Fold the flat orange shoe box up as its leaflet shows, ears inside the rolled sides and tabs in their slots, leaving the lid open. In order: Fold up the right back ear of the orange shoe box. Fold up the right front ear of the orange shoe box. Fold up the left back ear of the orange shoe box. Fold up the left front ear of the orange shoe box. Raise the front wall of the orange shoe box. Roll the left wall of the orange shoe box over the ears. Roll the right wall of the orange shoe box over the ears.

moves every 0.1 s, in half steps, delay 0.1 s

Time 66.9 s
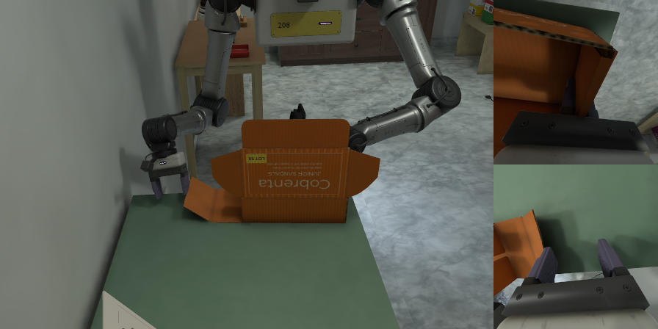C532 R443687514517591462403522507069e465666605 L557691506501600499600499493006e627638549

R541474500503500466500
R545462499504498462500
R549462498502498462500
R553474499502498462500e520500484
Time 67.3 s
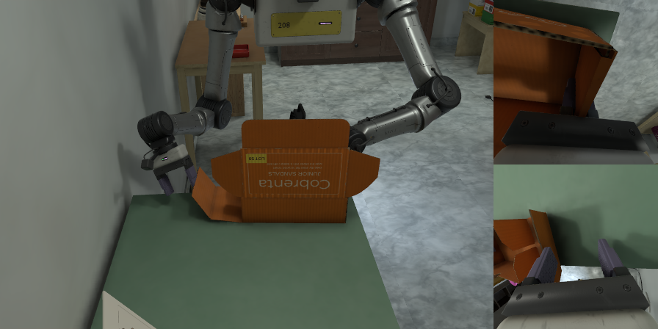C532 R452680513540584463411545506069e468666600 L557691506500600499600500493006e627638549

R561490501502498462500e506500499
R564500499502496460500e496500511
R566516499502496460500e511502508
R564526499502498462500
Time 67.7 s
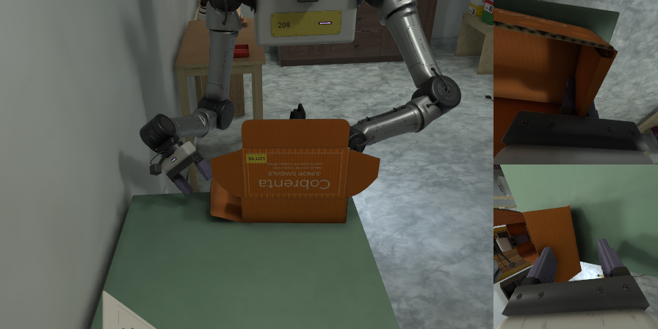C532 R464680512563570465427568505069e469666601 L557691506500600499600500493006e627637549

R563526501502496470500
R559518500502496482500
R551502500502496492500
R547488502
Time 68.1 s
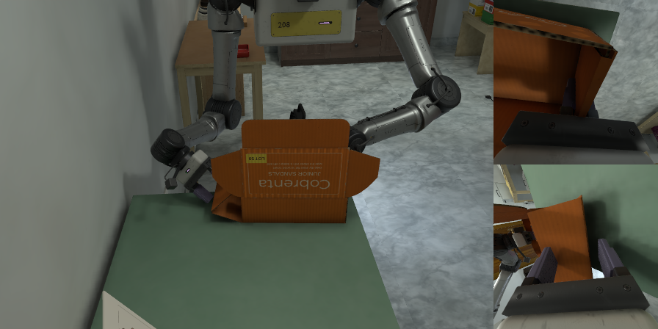C532 R477683512574560468438579505069e476667601 L557691506500600499600500493006e627637549

R538472502502498502500
R536464501502498509500e502502500
R539462498501500515500e487500503
R545470499501500523500
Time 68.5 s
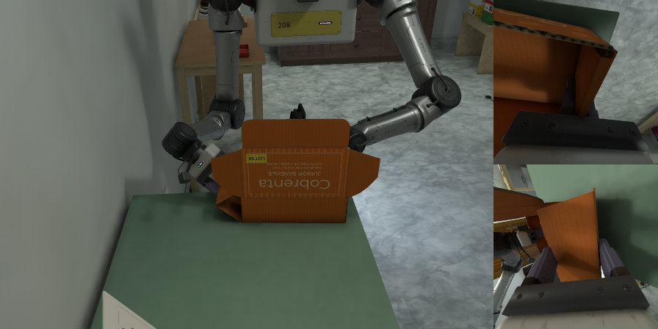C532 R485676511570564469434575505070e477667601 L557691506500600499600500493006e627638549

R549480500502500529500
R547490500502500531500
R528496502501500523500
R510500502
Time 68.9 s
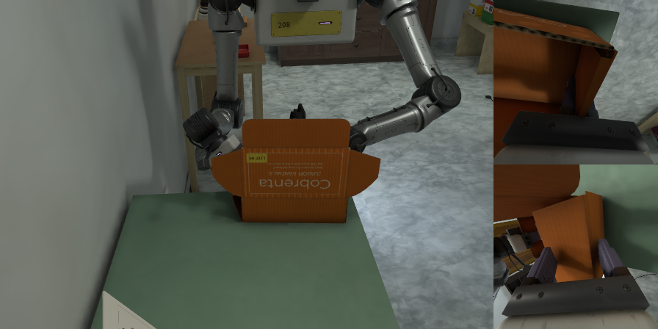C532 R493674510557577470421561506070e479667600 L557691506500600499600500493006e627638549

hold
hold
R510502502505498515500
R520506502508496530500
